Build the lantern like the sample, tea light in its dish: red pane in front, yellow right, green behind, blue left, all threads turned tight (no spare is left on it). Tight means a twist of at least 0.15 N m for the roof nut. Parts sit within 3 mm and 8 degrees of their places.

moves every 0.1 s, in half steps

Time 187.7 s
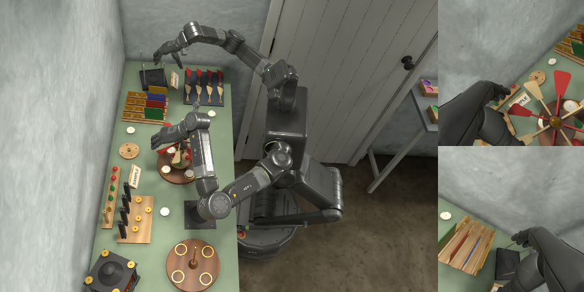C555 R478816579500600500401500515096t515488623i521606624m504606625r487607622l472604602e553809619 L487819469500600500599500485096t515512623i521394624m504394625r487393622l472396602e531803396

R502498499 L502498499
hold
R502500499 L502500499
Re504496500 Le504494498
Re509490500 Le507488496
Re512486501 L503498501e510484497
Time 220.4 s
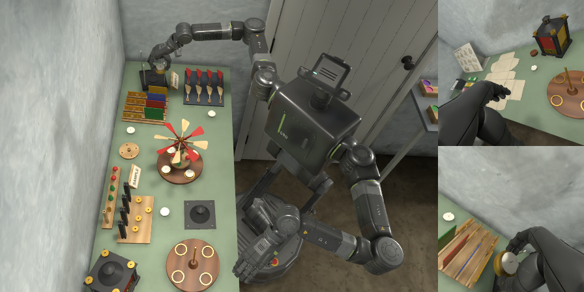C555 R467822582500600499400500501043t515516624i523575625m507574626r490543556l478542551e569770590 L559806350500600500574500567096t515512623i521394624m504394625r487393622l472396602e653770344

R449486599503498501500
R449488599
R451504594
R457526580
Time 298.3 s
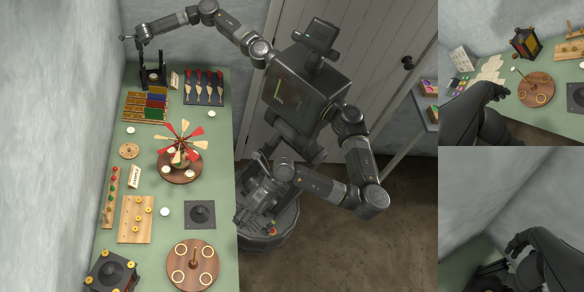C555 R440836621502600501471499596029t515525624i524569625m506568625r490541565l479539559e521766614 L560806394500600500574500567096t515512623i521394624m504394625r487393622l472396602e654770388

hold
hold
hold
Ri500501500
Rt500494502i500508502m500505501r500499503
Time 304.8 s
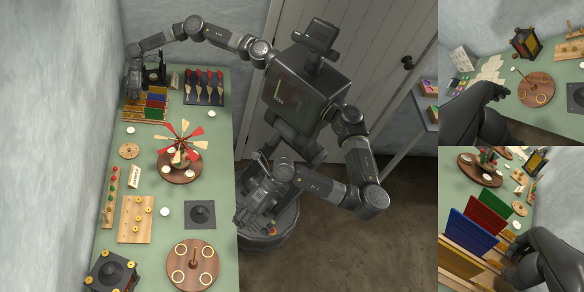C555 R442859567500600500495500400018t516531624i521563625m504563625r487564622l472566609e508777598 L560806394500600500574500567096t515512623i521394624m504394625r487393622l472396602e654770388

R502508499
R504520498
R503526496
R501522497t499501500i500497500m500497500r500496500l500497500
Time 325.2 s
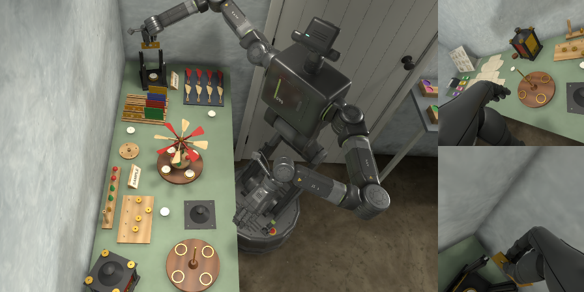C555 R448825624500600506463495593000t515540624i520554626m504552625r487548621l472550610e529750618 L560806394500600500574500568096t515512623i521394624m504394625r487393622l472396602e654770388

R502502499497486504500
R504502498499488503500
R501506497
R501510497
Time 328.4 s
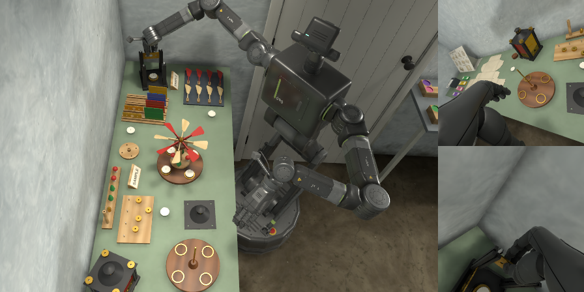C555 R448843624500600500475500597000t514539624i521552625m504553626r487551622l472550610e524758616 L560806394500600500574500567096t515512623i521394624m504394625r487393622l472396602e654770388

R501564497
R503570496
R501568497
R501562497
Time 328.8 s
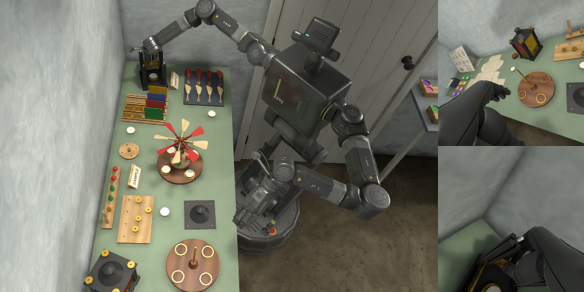C555 R448857624500600500475500597000t515539624i522552625m504553626r487551622l472550610e520764613 L560806394500600500574500567096t515512623i521394624m504394625r487393622l472396602e654770388

R501552497
R503536496
R501520497t500510497i499494498m500499500r501495497
R501512497t500504499i500498499r500498499
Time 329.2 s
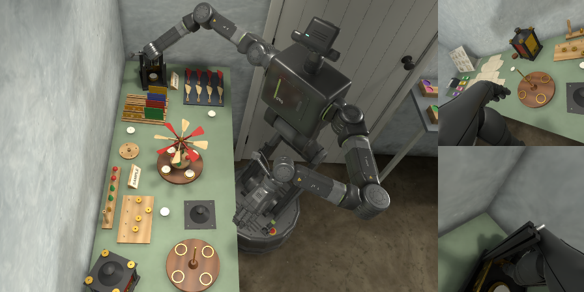C555 R448865624500600500475500597000t514538624i522552626m504553626r487551622l472550610e518769611 L560806394500600500574500567096t515512623i521394624m504394625r487393622l472396602e654770388

R501508497t500499500i500501500m500501500r500501500l500501500
Rt500499500i500501500r500501500l500502500
Rt500498500i500502500m500502500r500502500l500503500
R502498499t500498500i500502500m500503500r500502500l500503500
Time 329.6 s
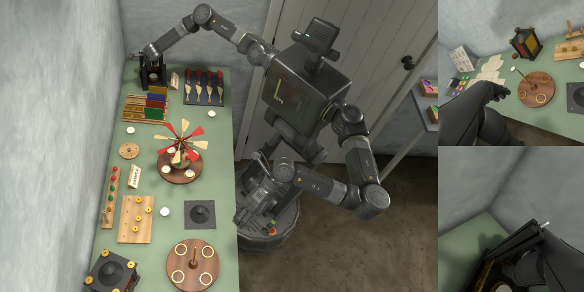C555 R448866624500600500475500597003t514536625i522554626m504554626r487553623l472552610e518770610 L560806394500600500574500568096t515512623i521394624m504394625r487393622l472396602e654770388

Rt500495500i500507500m500507500r500507500l500507500
Rr501508499l501509500
Rt500497500l500508500
Ri499502500l500506500
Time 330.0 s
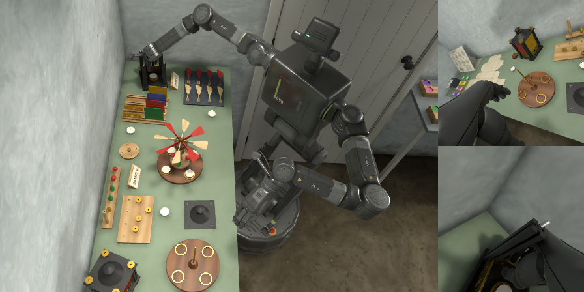C555 R448866624500600500475500597014t514532625i522561626m504561626r488561622l473561610e518771610 L560806394500600500574500568096t515512623i521394624m504394625r487393622l472396602e654770388

R502494499t501500500r500501500l500504500
R502476499
R502454499m500500499
R502430499
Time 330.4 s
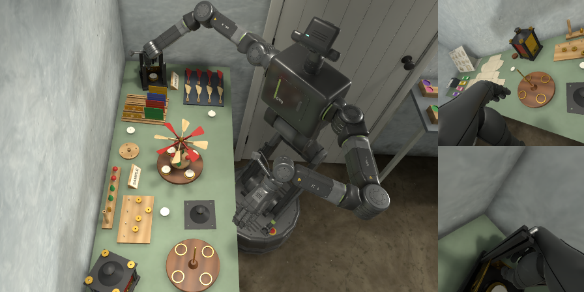C555 R448860624500600500475500597014t515532625i521561626m504561625r488562622l473564610e519768611 L560806394500600500574500567096t515512623i521394624m504394625r487393622l472396602e654770388

R501418497
R501410497
R502410499t500498500i500502500m500503500r500502500l500502500
R502408499
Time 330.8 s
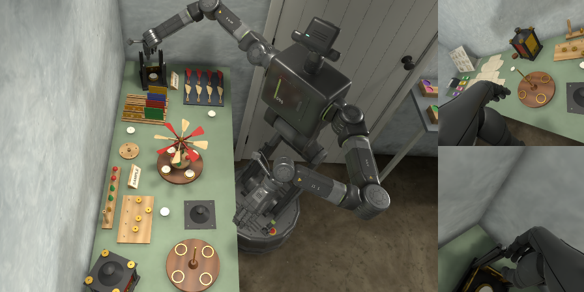C555 R448843624500600500475500597016t515531625i521562626m504562625r488563622l473565610e523759615 L560806394500600500574500567096t515512623i521394624m504394625r487393622l472396602e654770388

R500410496i500502500m500502500
R499412480500498500500
R497416468500492500500e516486510
R498442465500480500500
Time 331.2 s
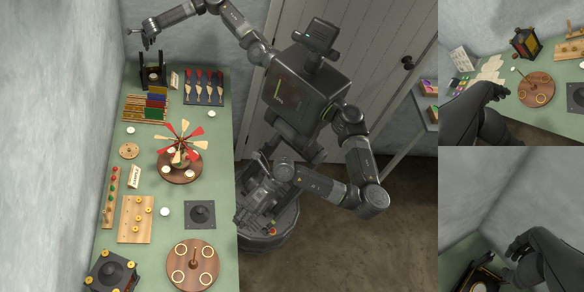C555 R448826619500600500472500596018t515530625i521563626m504563625r488564622l473566610e527753617 L560807394500600500574500567096t515512623i521394624m504394625r487393622l472396602e654770388

R500470473500468500500
R500490478500460500500
R498494479500458500500
R498494474500458500500
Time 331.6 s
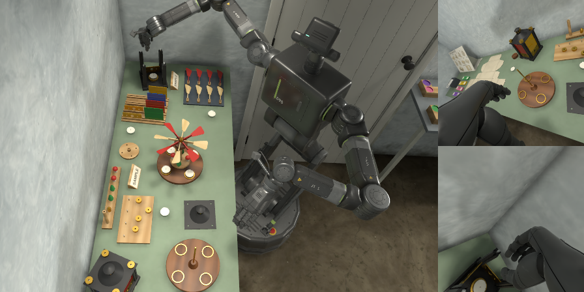C555 R447824615500600500447500585018t515530625i521563626m504563625r488564622l473566610e531749619 L560806394500600500574500567096t515512623i521394624m504394625r487393622l472396602e654770388

R497494472500460500500
R499498471500460500500
R498500470500460500500
R499500467500460500500
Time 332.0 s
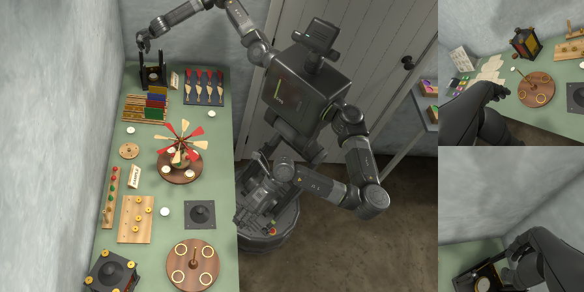C555 R447824609500600500425500566018t515530625i521563626m504563625r488564622l473566610e534747620 L560806394500600500574500567096t515512623i521394624m504394625r487393622l472396602e654770388

R499502467500460500500
R498504465500458500500
R496504466498458501500
R497504463498458501500
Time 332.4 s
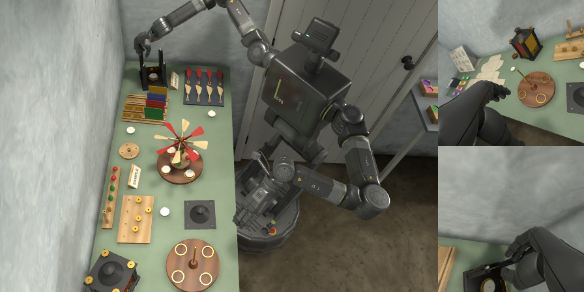C555 R446825603500600500409500542018t515530625i521563626m504563625r488564622l473566610e536745621 L560806394500600500574500567096t515512623i521394624m504394625r487393622l472396602e654770388

R498504465500460500500
R497504463500460500500
R498504465500460500500
R498506465500460500500
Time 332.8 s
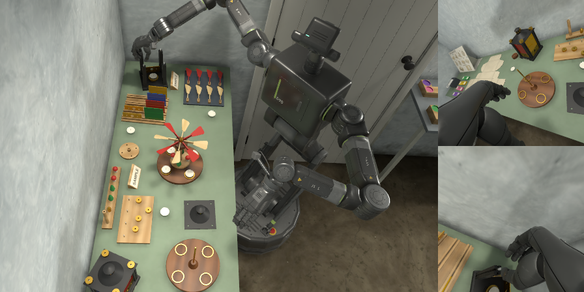C555 R445826596500600500401500515018t515530625i521563626m504563625r488564622l473566610e536745621 L560806394500600500574500567096t515512623i521394624m504394625r487393622l472396602e654770388

R498506465500458500500
R498504465500458500500
R498504465500460500500
R497504463500460500500
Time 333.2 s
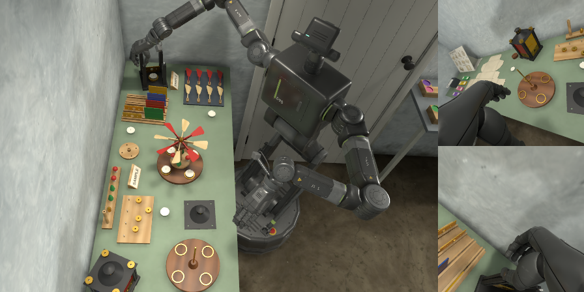C555 R445828589500600500401500486018t515530625i521563626m504563625r488564622l473566610e535747621 L560806394500600500574500567096t515512623i521394624m504394625r487393622l472396602e654770388

R497506463500458500500
R497504463500458500500
R498504465500458500500
R498504465500458500500
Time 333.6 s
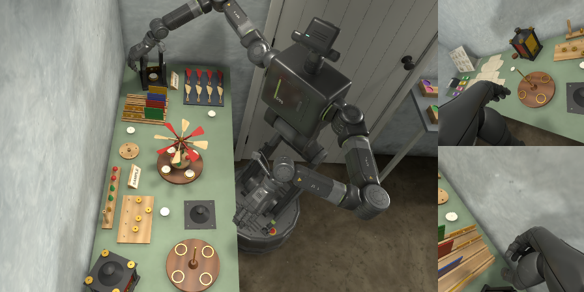C555 R444829582501600500409501458018t515530625i521563626m504563625r488564622l473566610e532751620 L560806394500600500574500567096t515512623i521394624m504394625r487393622l472396602e654770388

R498504465501458502500
R497504463501458502500
R497504463500458500500
R498504465500458500500
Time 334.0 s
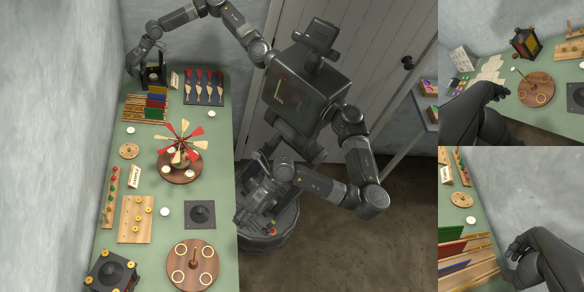C555 R443830575500600500425500434018t515530625i521563626m504563625r488564622l473566610e529758619 L560806394500600500574500567096t515512623i521394624m504394625r487393622l472396602e654770388

R499506467500460500500
R499508467500458500500
R497508468500458500500
R498510470500458500500
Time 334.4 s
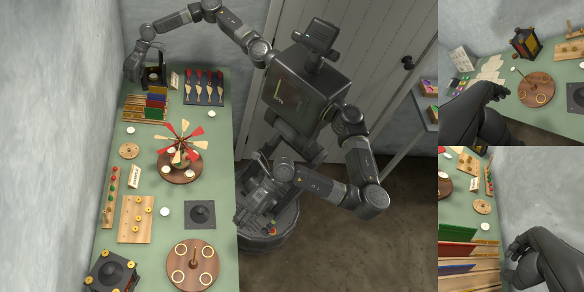C555 R443832568500600500447500415018t515530625i521563626m504563625r488564622l473566610e524763616 L560806394500600500574500567096t515512623i521394624m504394625r487393622l472396602e654770388

R498512470500460500500
R499514471500460500500
R498516474501458502500
R500518478501458502500
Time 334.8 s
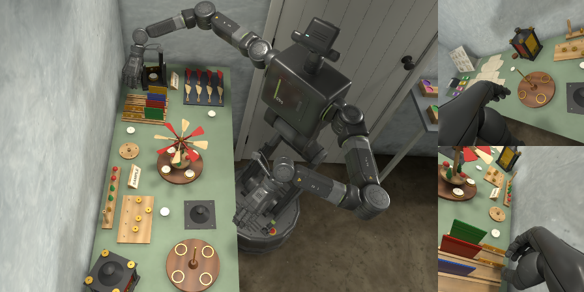C555 R442836563500600500474500404018t515530625i521563626m504563625r488564622l473566610e517768610 L560806394500600500574500567096t515512623i521394624m504394625r487393622l472396602e654770388

R500524478500460500500
R500540473500468500500
R499558471500478500500
R501576475500488500500
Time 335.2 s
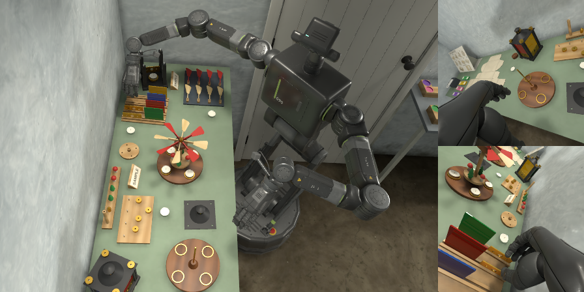C555 R442845558500600500494500400018t515530625i521563626m504563625r488564622l473566610e511774602 L560807394500600500574500567096t515512623i521394624m504394625r487393622l472396602e654770388

R501584479
R501570488
R502550495
R502524499501500502500
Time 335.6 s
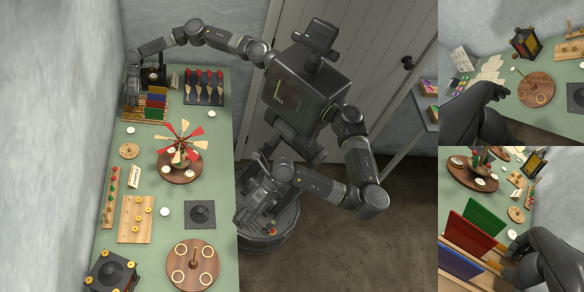C555 R442859556501600500495500400018t515530625i521563626m504563625r488564622l473566610e508781597 L560807394500600500574500567096t515512623i521394624m504394625r487393622l472396602e654770388

hold
hold
hold
R502508499
R503520501
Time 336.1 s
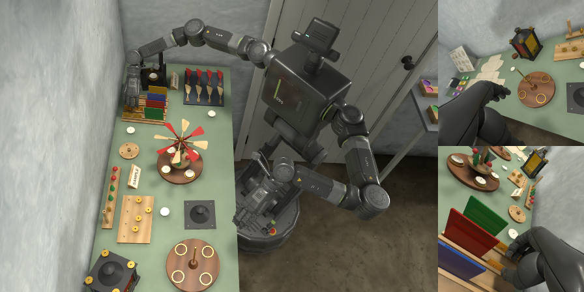C555 R441860556500600500495500400018t515530625i521563626m504563625r488564622l473566610e508782596 L560807394500600500574500567096t515512623i521394624m504394625r487393622l472396602e654770388

R504526500e495508489
R503522501t500504500i500497500m500498500r500497500l500496500
R502518499t500506500i500494500m500496500r500495500l500494500
R502518499t500506500m500496500r500495500l500494500
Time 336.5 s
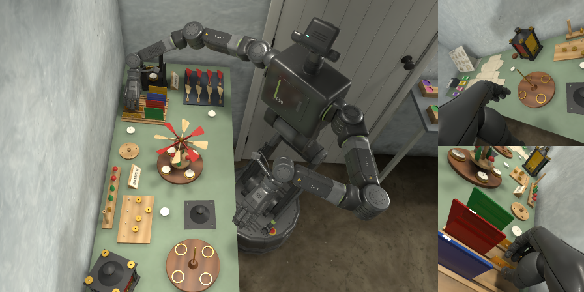C555 R442865556500600500495500400013t515533625i521561626m504562625r488561622l472563610e507784594 L560807394500600500574500567096t515512623i521394624m504394625r487393622l472396602e654770388

R502512499t500506500i500494500m500495500r500495500l500494500
Rt500505500i500494500m500495500r500495500l500494500
Rt500505500i500494500m500495500r500495500l500494500
Rt500505499i500495499m500495500r500494500
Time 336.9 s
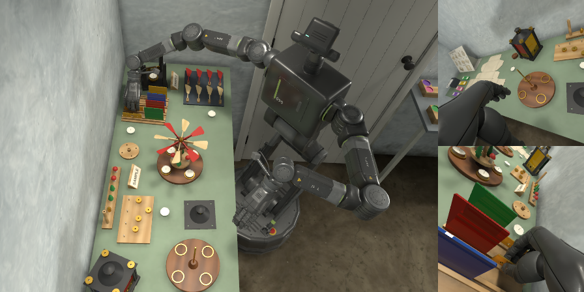C555 R441867556500600500495500400002t515538625i521555626m504557625r488556622l472556610e507785593 L560807394500600500574500567096t515512623i521394624m504394625r487393622l472396602e654770388

Rt500501499i500498499m500495500
Rt500506499i500496499m500500499r500499499l500496499
Rt501512496i500494498m500500499r500498499
Rt502518494i499491497m500499499
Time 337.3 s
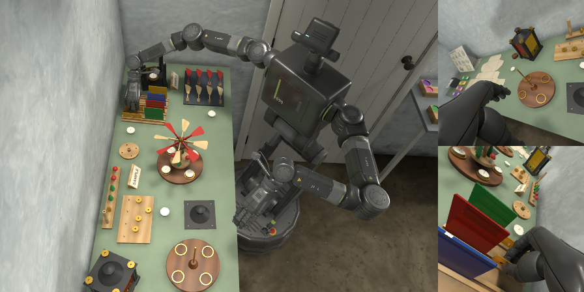C555 R442867556500600500495500400000t515539625i521553626m504554625r487553622l472551609e507785593 L560807394500600500574500568096t515512623i521394624m504394625r487393622l472396602e654770388

Rt502518493i499490496
R502490499t501516494m500497498r501497499
R502480499r501496498
R502466499
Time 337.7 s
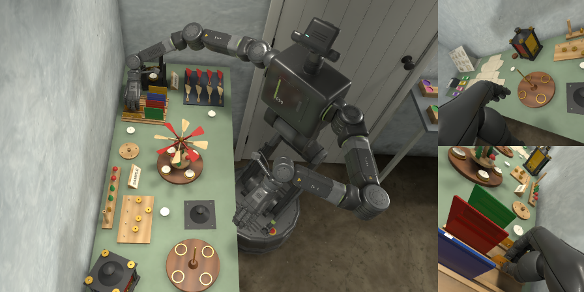C555 R442866556500600500495500400000t515540625i521553626m504554625r488553622l472550609e507784594 L560807394500600500574500567096t515512623i521394624m504394625r487393622l472396602e654770388

R502456499
R503438501
R504418504m500498499r500498499
R505406511500504500500
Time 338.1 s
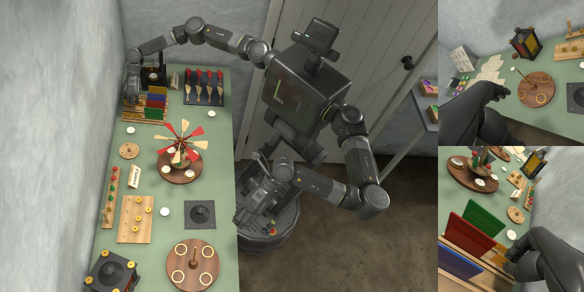C555 R442854556500600500495500400000t515540625i522553626m504554624r488552622l472550609e509779599 L560807394500600500574500567096t515512623i521394624m504394625r487393622l472396602e654770388

R508404516500508500500
R509420518500518500500
R508442516498528501500
R507464514498536501500
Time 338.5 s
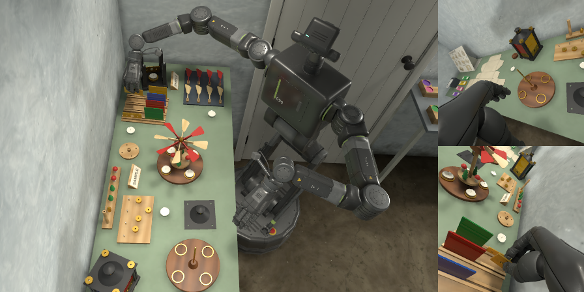C555 R443839560500600500483500401000t515540625i522553626m504554624r487552622l472550609e514771607 L560807394500600500574500567096t515512623i521394624m504394625r487393622l472396602e654770388

R507472514500540500500
R507474514500542500500
R508476516498542501500
R506478517498540501500
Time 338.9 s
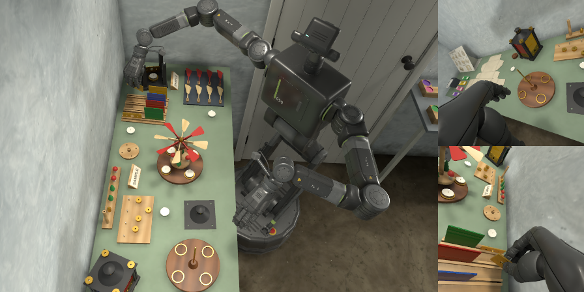C555 R444834563499600500456499410000t515540625i522553626m504554624r487552622l472550609e521765613 L560807394500600500574500567096t515512623i521394624m504394625r487393622l472396602e654770388

R507480519500540500500
R507482519501540502500
R508484521501540502500e528478520
R510486520498542501500e527480518
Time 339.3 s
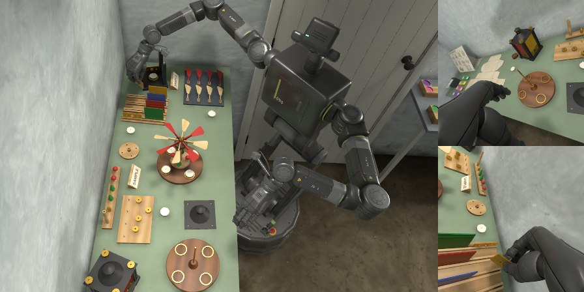C555 R445831567499600500433499426000t515540625i522553626m504554624r487552622l472550609e527760618 L560806394500600500574500567096t515512623i521394624m504394625r487393622l472396602e654770388

R508486521498542501500
R508486521501542502500
R508486521501540502500i499489496m500499500
R508486521500540500500
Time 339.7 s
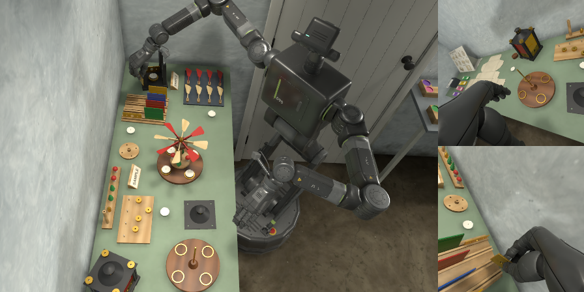C555 R446829571498600500414498448000t515540625i522553626m504554624r487553622l472550609e531754620 L560806394500600500574500567096t515512623i521394624m504394625r487393622l472396602e654770388

R508486521498542501500
R508486521498542501500
R508486521500542500500
R508486521500542500500
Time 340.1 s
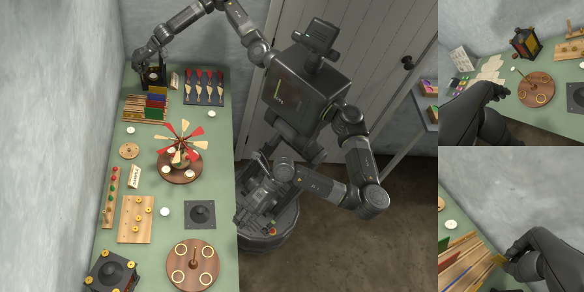C555 R448827576498600501403498475000t515540625i522553626m504554625r487553622l472550609e534750621 L560806394500600500574500567096t515512623i521394624m504394625r487393622l472396602e654770388

R508488521501542502500
R508488521501542502500
R508486521500540500500
R508486521500540500500
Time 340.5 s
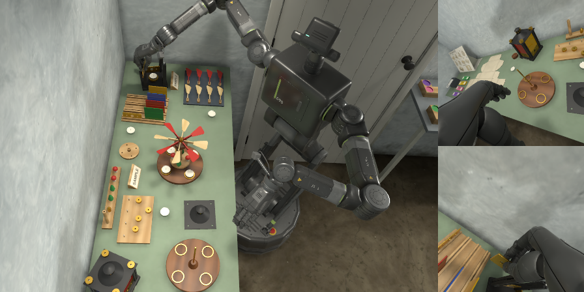C555 R449825581497600502400497503000t515540625i522553626m504554625r487553622l472550609e535748621 L560806394500600500574500567096t515512623i521394624m504394625r487393622l472396602e654770388

R508486521500540500500
R507486519502542499500
R507486519502542499500e493512499
R509488518503540501500i498488495e493512499
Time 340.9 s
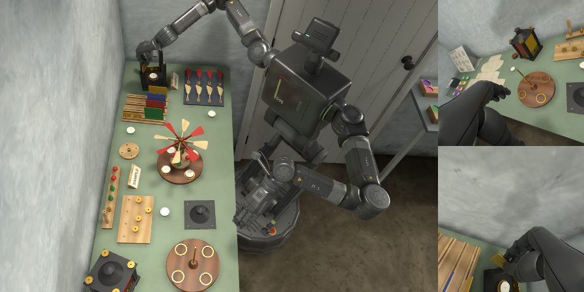C555 R450822585498600503405497532000t515540625i522553626m504554625r487553622l472550609e535749621 L560806394500600500574500567096t515512623i521394624m504394625r487393622l472396602e654770388

R508488521501540502500
R508488521500540500500
R508488521502540499500
R507490519502540499500
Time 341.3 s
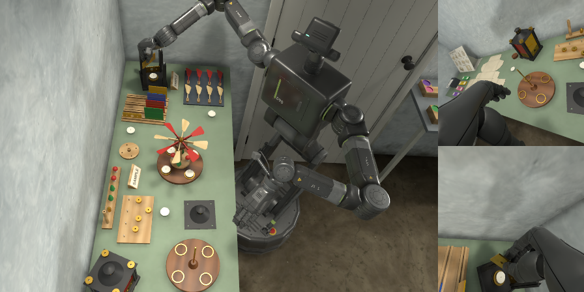C555 R452820590498600504418497557000t515540625i521553626m504554625r487553622l472550609e533751621 L560806394500600500574500567096t515512623i521394624m504394625r487393622l472396602e654770388

R506490517503540501500
R506492517502540499500
R505492515502540499500
R506494513500542500500
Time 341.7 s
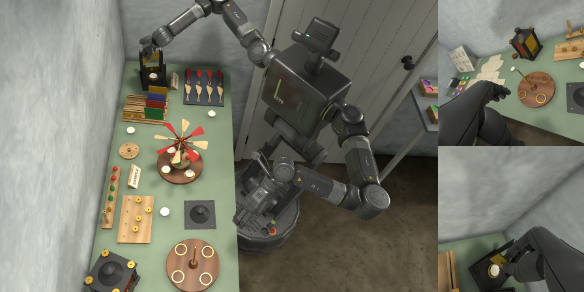C555 R453819593500600505437496578000t515540625i521553626m504554625r487553622l472550609e530754619 L560806394500600500574500567096t515512623i521394624m504394625r487393622l472396602e654770388

R506496513501542502500
R507500514503538501500
R507504519502532499500
R506514517500522500500
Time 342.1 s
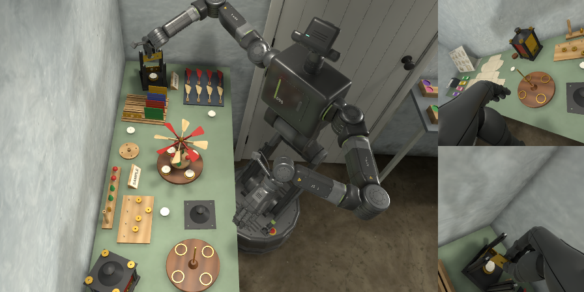C555 R454820597500600506460495592000t515540625i521553626m504554625r487553622l472550609e526757617 L560806394500600500574500567096t515512623i521394624m504394625r487393622l472396602e654770388

R505526515
R504528509
R504514504
hold
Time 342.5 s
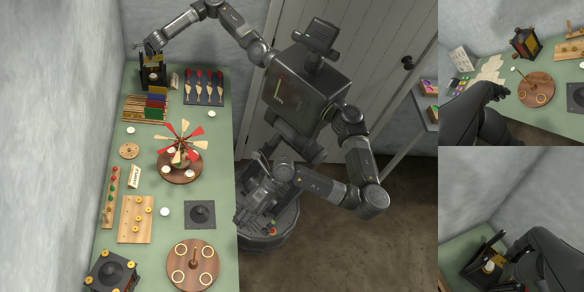C555 R454825599500600505464495593000t515540625i521553626m504554625r487553622l472550609e526757617 L560806394500600500574500567096t515512623i521394624m504394625r487393622l472396602e654770388

hold
R504500498498506501500
R503502501496510502500
R503504501496510502500
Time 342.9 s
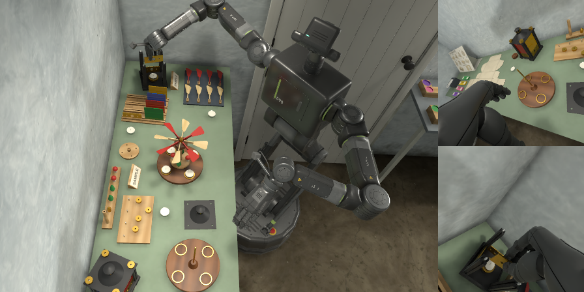C555 R454825599500600504469496595000t515540625i521553626m504554625r487553622l472550609e526757617 L560806394500600500574500568096t515512623i521394624m504394625r487393622l472396602e654770388

R502506499498506501500
R501508497
R502510499
R502512499
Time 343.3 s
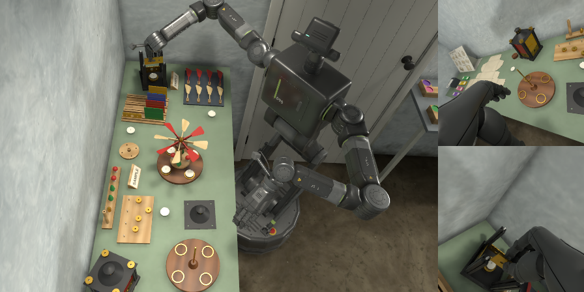C555 R455827599500600503470497595000t515540625i521553626m504554625r487553622l472550609e525758616 L560806394500600500574500567096t515512623i521394624m504394625r487393622l472396602e654770388

R502512499
hold
hold
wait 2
R502500499500502500500
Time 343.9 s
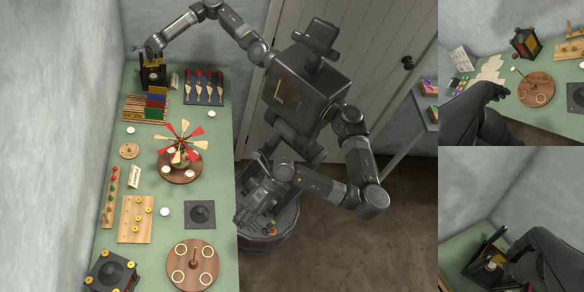C555 R454829599500600503470497595000t515540625i521553626m504554625r487553622l472550609e525758616 L560806394500600500574500567096t515512623i521394624m504394625r487393622l472396602e654770388

R502504499t500516494r501497499
R502506499
R501504497
R501504497
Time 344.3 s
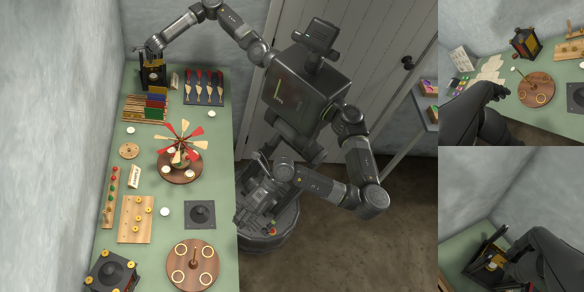C555 R454831599500600503471497596000t515540625i521553626m504554625r488553622l472550609e524759616 L560806394500600500574500567096t515512623i521394624m504394625r487393622l472396602e654770388

R504504498
R504504498
R502504499
hold
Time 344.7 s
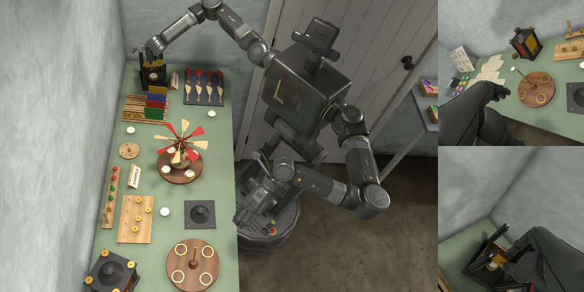C555 R454832599500600503471497596000t515540625i521553626m504554625r488553622l472550609e524759616 L560806394500600500574500567096t515512623i521394624m504394625r487393622l472396602e654770388

hold
hold
R502508499497502499500
R502522499496504500500
R502530499496506500500
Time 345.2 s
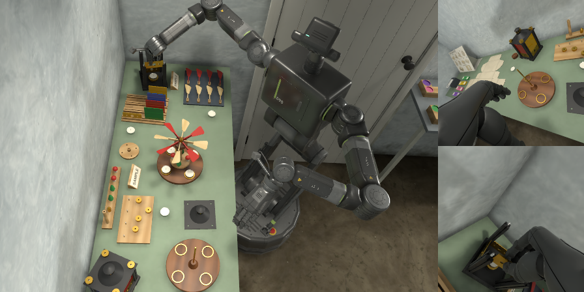C555 R455834599500600502472499596000t515540625i521553626m504554625r488553622l472550609e524760615 L560806394500600500574500567096t515512623i521394624m504394625r487393622l472396602e654770388

R502532499496506500500
R502538499
R502546499
R501556497
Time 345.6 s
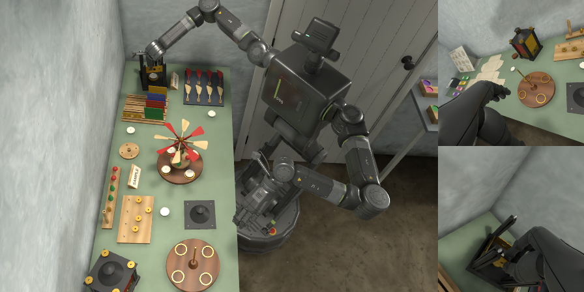C555 R454843599500600499475501597000t515540625i521553626m504554625r488553622l472550609e522762614 L560806394500600500574500567096t515512623i521394624m504394625r487393622l472396602e654770388

R502564499
R502566499
R502566499
R501558497
